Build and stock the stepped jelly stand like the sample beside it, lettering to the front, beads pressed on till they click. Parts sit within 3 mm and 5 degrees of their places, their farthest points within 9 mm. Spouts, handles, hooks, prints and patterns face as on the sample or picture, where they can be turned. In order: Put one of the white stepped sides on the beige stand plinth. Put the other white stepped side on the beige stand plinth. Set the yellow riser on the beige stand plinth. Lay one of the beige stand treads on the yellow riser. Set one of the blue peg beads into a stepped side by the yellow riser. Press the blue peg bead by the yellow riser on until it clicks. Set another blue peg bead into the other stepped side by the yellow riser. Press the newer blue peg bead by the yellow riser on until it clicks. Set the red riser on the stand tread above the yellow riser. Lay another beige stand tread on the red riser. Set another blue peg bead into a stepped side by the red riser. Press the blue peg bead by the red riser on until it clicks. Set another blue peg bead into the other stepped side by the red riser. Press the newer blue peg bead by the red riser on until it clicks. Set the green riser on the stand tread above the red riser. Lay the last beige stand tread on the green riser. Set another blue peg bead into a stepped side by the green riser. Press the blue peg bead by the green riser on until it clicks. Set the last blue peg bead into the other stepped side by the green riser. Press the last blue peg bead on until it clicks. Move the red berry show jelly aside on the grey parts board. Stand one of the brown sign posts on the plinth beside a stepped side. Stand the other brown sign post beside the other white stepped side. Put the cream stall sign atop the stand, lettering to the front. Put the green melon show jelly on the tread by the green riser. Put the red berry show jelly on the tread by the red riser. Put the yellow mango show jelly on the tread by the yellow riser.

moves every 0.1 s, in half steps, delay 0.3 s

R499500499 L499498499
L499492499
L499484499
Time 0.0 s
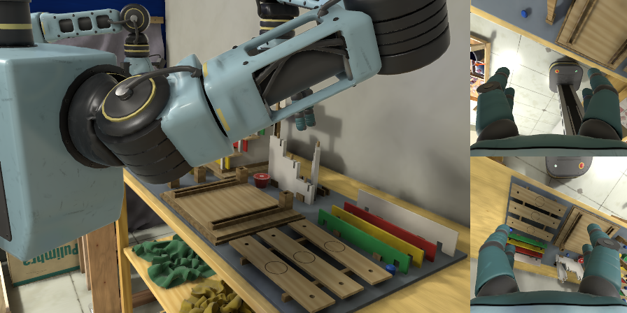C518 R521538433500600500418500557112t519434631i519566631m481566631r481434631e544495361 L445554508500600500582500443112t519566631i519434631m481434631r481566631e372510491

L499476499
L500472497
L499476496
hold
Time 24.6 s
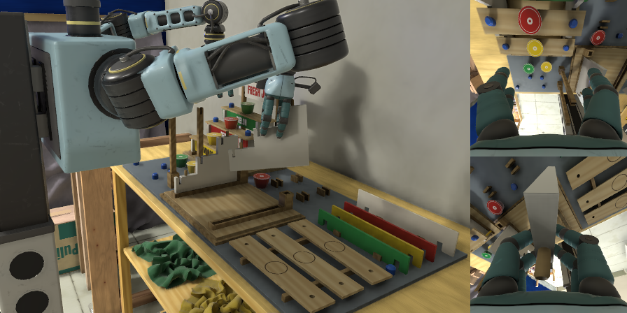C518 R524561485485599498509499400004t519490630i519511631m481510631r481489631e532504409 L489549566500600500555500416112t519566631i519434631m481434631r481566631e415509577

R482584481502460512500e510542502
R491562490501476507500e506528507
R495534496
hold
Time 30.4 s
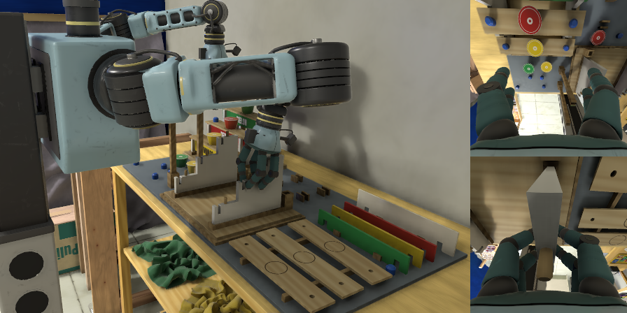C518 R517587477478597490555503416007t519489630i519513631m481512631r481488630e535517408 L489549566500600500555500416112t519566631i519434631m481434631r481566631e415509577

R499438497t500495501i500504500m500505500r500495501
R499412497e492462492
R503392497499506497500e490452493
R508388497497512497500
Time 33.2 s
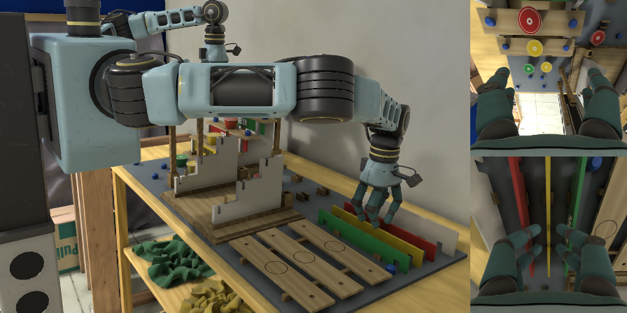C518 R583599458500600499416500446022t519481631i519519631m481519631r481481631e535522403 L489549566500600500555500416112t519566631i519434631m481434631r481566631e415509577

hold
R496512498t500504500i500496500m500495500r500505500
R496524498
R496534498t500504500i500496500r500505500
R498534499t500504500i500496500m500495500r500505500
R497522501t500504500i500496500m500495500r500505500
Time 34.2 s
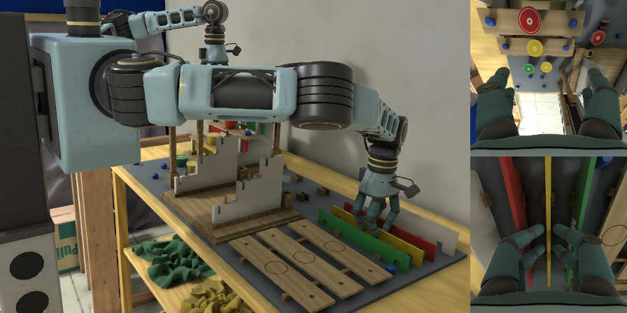C518 R583605458500600499416500446009t519488631i519513631m481512631r481488631e535524404 L489549566500600500555500416112t519566631i519434631m481434631r481566631e415509577

Rt500499500i500496500m500500499r500500499
Rt500505498i500492497m500490496r500510496
Rt500514492i500479488m500476487r500524486
Rt500523486i500468478m500466477r500535476
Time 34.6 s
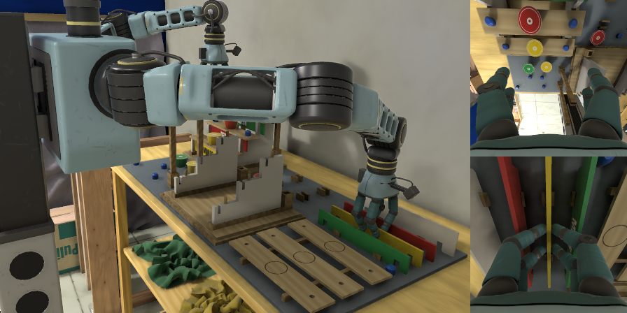C518 R583605458500600499416500446003t519491631i519510631m481510632r481491632e535524404 L489549566500600500555500416112t519566631i519434631m481434631r481566631e415509577

Rt500524485i500467475m500464474r500537473
Rt500523486i500467476
R498496499r500535474
R499484497
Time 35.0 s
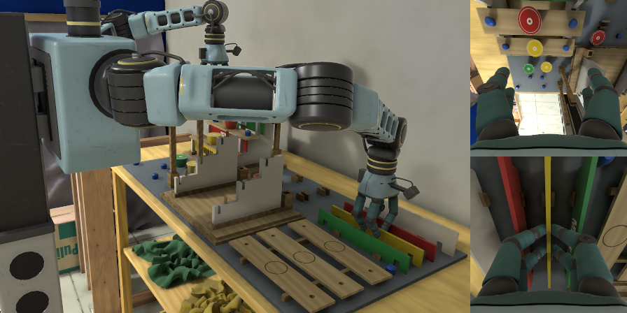C518 R583605458500600499416500446000t519493630i519508630m481508631r481493631e535524404 L489549566500600500555500416112t519566631i519434631m481434631r481566631e415509577

R498464499500496500500t500522487e498480499
R494430499500484500500
R488402502500468500500
R479378504502452501500
R466370509500438500500
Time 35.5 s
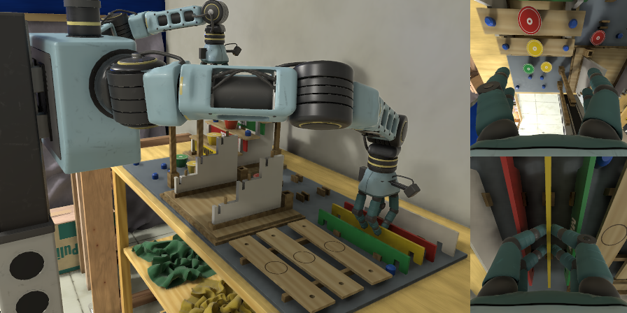C518 R583602458500600499416500445000t519493630i519508630m481508631r481493631e535522403 L489549566500600500555500416112t519566631i519434631m481434631r481566631e415509577

R447374512499430502500
R429386519499424502500
R412406523499420502500
R400426525499418502500e488470482
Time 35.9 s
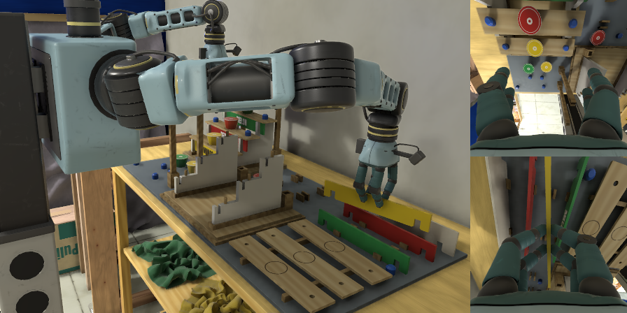C518 R580582459501600500435501424000t519493630i519508630m481508631r481493631e533514398 L489549566500600500555500416112t519566631i519434631m481434631r481566631e415509577

R395448527499418502500e490474487
R392464528499418502500
R392474530499418502500
R392480528499418502500
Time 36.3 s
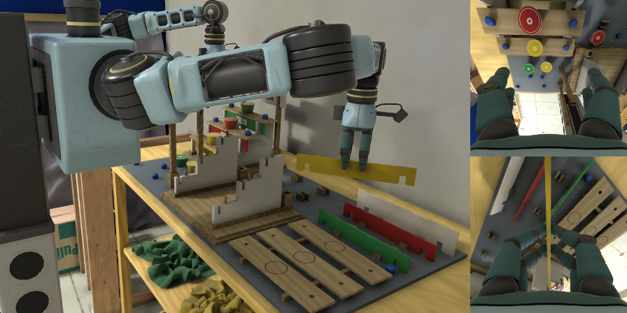C518 R565567463501600500476500403000t519493630i519508630m481508631r481493631e531508393 L489549566500600500555500416112t519566631i519434631m481434631r481566631e415509577

R392482528499418502500
R395482527501418503500
R395482527501418503500
R395482527501418503500e501484522
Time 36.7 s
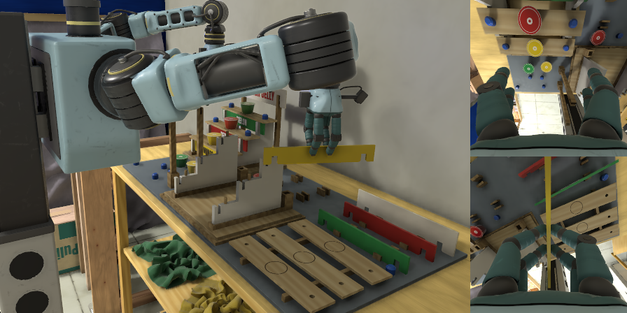C518 R547562468501600500524499403000t519493630i519508630m481508631r481493631e530506393 L489549566500600500555500416112t519566631i519434631m481434631r481566631e415509577

R394484529499418502500
R394484529499418502500
R392484530499418502500
R390484529501418503500
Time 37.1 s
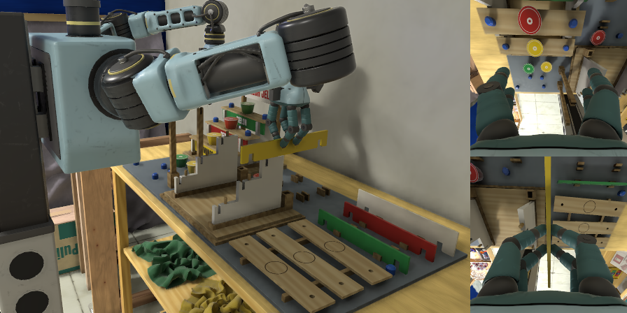C518 R530559473501600500566500425000t519493630i519508630m481508631r481493631e531504397 L489549566500600500555500416112t519566631i519434631m481434631r481566631e415509577

R387488530501418503500
R385496529501418503500e498480566
R383518528501420503500e497488577
R388542528501420503500
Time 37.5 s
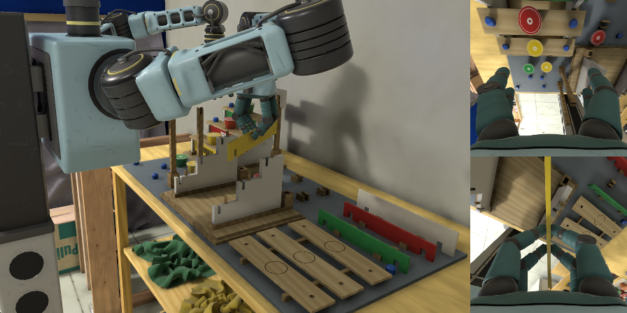C518 R512556478501600500594499465000t519493630i519508630m481508631r481493631e531501405 L489549566500600500555500416112t519566631i519434631m481434631r481566631e415509577

R400576525501422503500
R420602520501426503500
R444618513501434503500
R465618507501444503500
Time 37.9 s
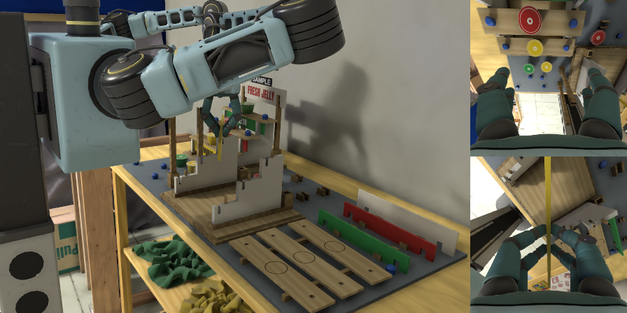C518 R493560483501600500599499511000t519493630i519508630m481508631r481493631e531500419 L489549566500600500555500416112t519566631i519434631m481434631r481566631e415508577

R480598502501460503500e505544533
R490572498502474501500
R494540498
hold
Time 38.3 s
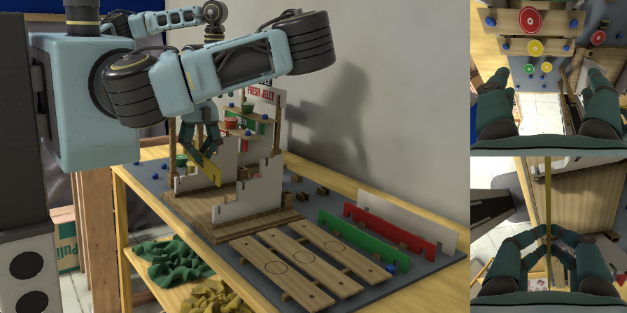C518 R484579486500600500588500547000t519493630i519508630m481508631r481493631e532509429 L489549566500600500554500416112t519566631i519434631m481434631r481566631e415508577

hold
hold
hold
hold
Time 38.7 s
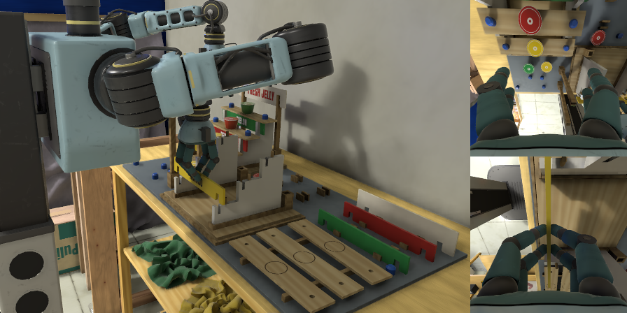C518 R483586486500600500584500554000t519493630i519508630m481508631r481493631e532511430 L489549566500600500555500416112t519566631i519434631m481434631r481566631e415508577

hold
R500504500
R500508500499500497500
R500512500
R499512497
R499514497t500521488i500467475
R499518497
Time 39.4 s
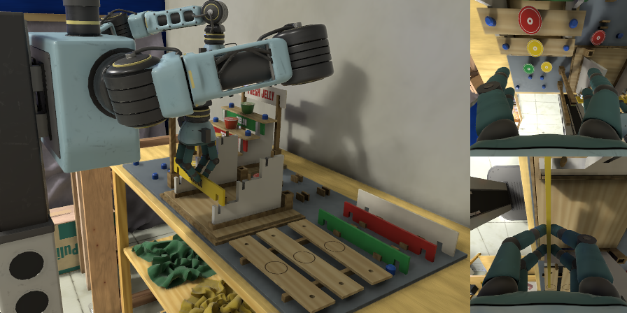C518 R483587486500600500584500554000t519493630i519508630m481508631r481493631e532511431 L489549566500600500555500416112t519566631i519434631m481434631r481566631e415508577

R499526497
R499532497
R499534497
R499534497
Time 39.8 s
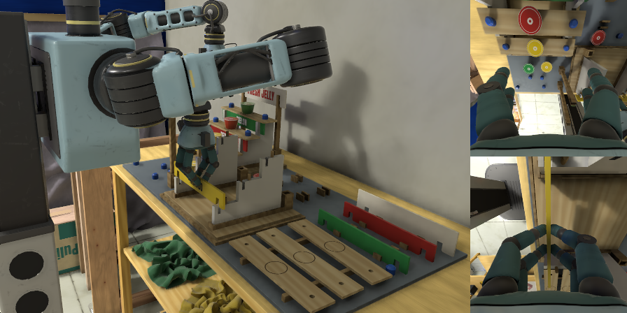C518 R483590486501600500584499554000t519492630i519508630m481508631r481493631e532513432 L489549566500600500554500416112t519566631i519434631m481434631r481566631e415508577

R499530497
R499526497
R499516497
hold
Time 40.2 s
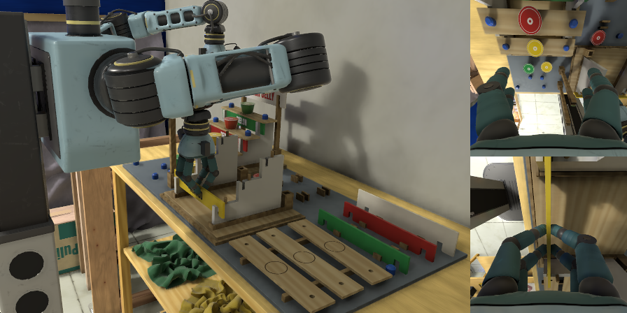C518 R483596486501600500584499554000t519493630i519508630m481508631r481493631e532516433 L489549566500600500555500416112t519566631i519434631m481434631r481566631e415508577

hold
hold
R499502497t500516492i500474483m500472483r500528482
R499500497t500506497i500490495m500490495r500510495
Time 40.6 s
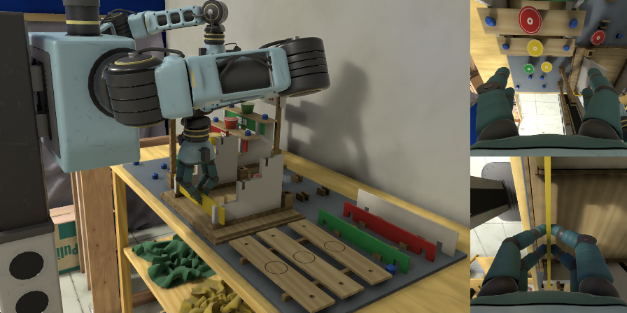C518 R483598486501600500584499554000t519492630i519508630m481508631r481493631e532517434 L489549566500600500555500416112t519566631i519434631m481434631r481566631e415508577

R499498497t500499500i500501500m500501500r500499500
R499496497t500497500i500503500m500503500r500497500
R499484497t500495500i500505500m500505500r500495500
R499466497t500482500i500518500m500518499r500481499
R502436494t500470500i500529500m500529499r500470499
R508414486501502498500t500471501i500529500m500530500r500470500
R522410470i500520500m500520500r500480500
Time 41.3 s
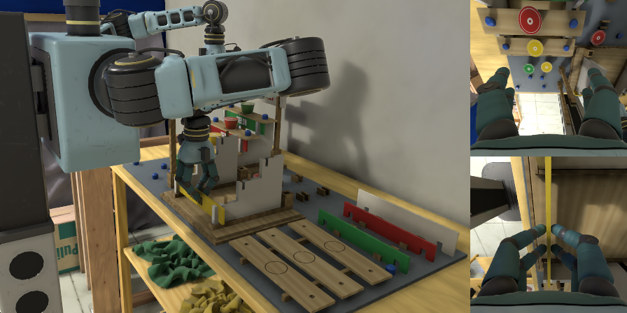C518 R483597486501600500584499554007t519488630i519512630m481512631r481488631e532516433 L489549566500600500555500416112t519566631i519434631m481434631r481566631e415508577

R537420450500502500500
R558442427t500498500m500504500
R572464409i500502500e505494356
R584486397497502501500e494510341
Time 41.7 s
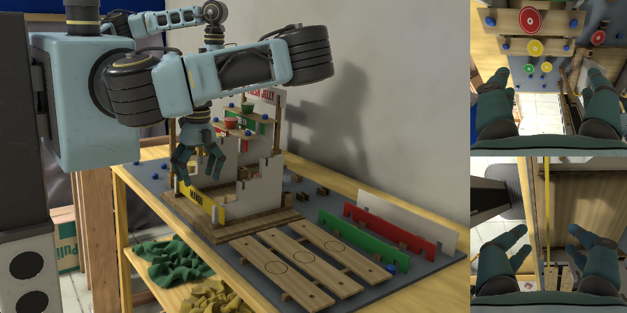C518 R485584483502600501585498553066t519458631i519540631m481541631r481459631e533509424 L489549566500600500555500416112t519566631i519434631m481434631r481566631e415508577

R587502394e481524335
R594512399498502499500
R601516406498502499500
R609516418498504499500
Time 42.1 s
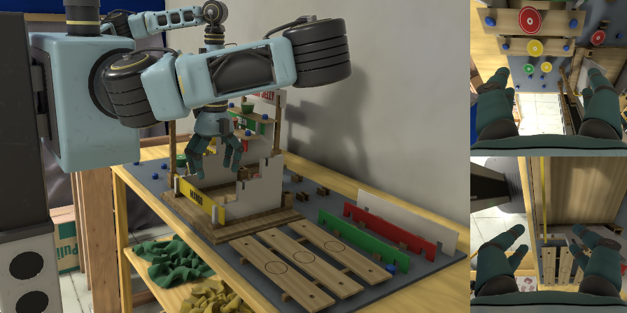C518 R498578468500600501585499553069t519457631i519543631m481543631r481457631e533510398 L489549566500600500554500416112t519566631i519434631m481434631r481566631e415509577

R617516431
R625516443
R628518455498502499500
R632522465
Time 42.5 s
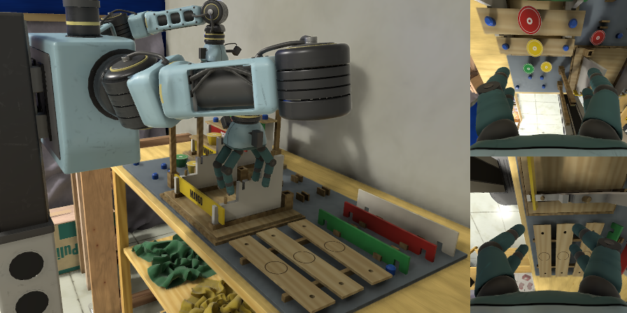C518 R515580453500600501586499551069t519457631i519543631m481543631r481457631e525518376 L489549566500600500555500416112t519566631i519434631m481434631r481566631e415509577

R633528474498502499500
R627544478e515498522
R615560482499502497500
R589578486
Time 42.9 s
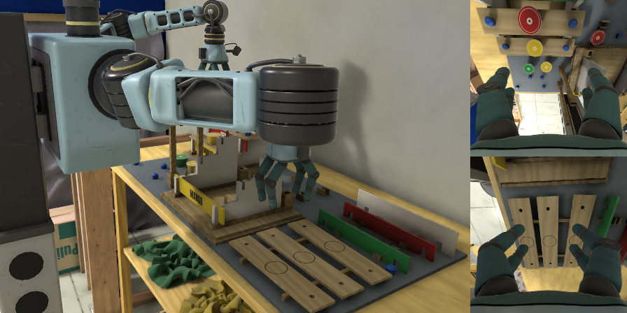C518 R537583446499600501586500551070t519457631i519543631m481543631r481457631e522521371 L489549566500600500555500416112t519566631i519434631m481434631r481566631e415509577

R561586489499502497500
R534580493
R515562496
R503536497
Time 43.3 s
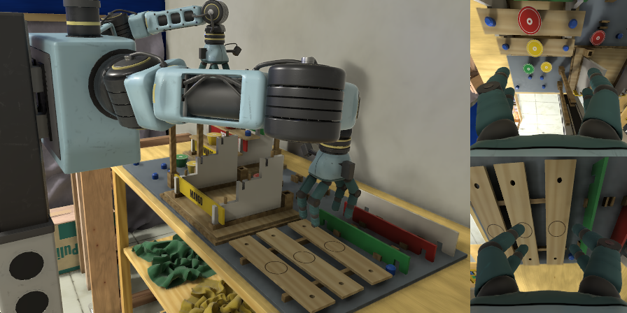C518 R556594444499600500587501550070t519457631i519543631m481543631r481457631e525522376 L489549566500600500554500416112t519566631i519434631m481434631r481566631e415509577

hold
hold
R498500499
hold
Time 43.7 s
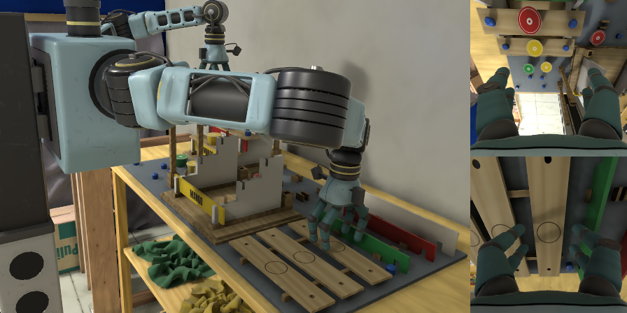C518 R559604443499600500587501549070t519457631i519543631m481543631r481457631e527524378 L489549566500600500554500416112t519566631i519434631m481434631r481566631e415509577

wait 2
R498508499t500505500i500495500m500495500r500505500
R498516499
R497522501t500505500i500495500m500495500
R497522501t500505500i500495500m500495500r500505500
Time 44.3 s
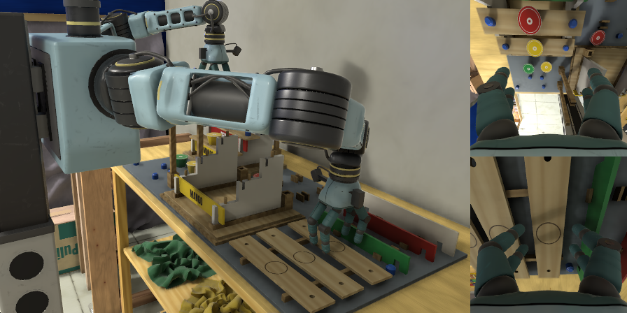C518 R559604443499600500587500549069t519457631i519543631m481543631r481457631e527524378 L489549566500600500555500416112t519566631i519434631m481434631r481566631e415509577

R496514500t500505500i500495500m500495500r500505500
R496508498t500505500i500495500m500495500r500505500
Rt500505500i500495500m500495500r500505500
Rt500505500i500495500m500495500r500505500
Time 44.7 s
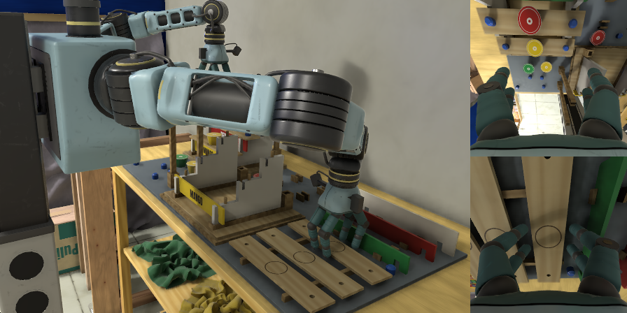C518 R559608443499600500587501549058t519463631i519537631m481537631r481463631e527525379 L489549566500600500555500416112t519566631i519434631m481434631r481566631e415509577

Rt499500500i500499500m500499500r500505500
Rt500503499i500495499m500495499r500505499
Rt500508499i500486498m500487498r500512498
Rt500514497i500479495m500479495r500520495
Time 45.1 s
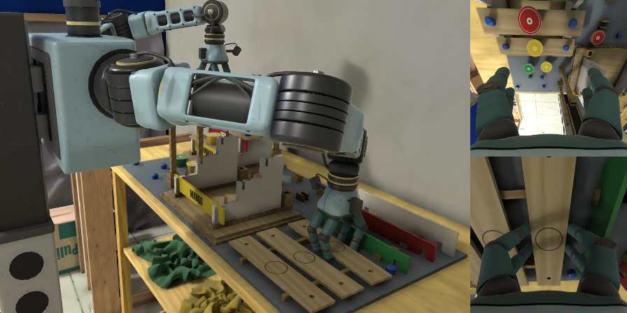C518 R559608443499600500587500549051t519467631i519534631m481534631r481467631e527525379 L489549566500600500555500416112t519566631i519434631m481434631r481566631e415509577

Rt500514497i500479495m500478495r500520495
R498496499m500479495
R500484500
R500466500
R498436499
R494408499
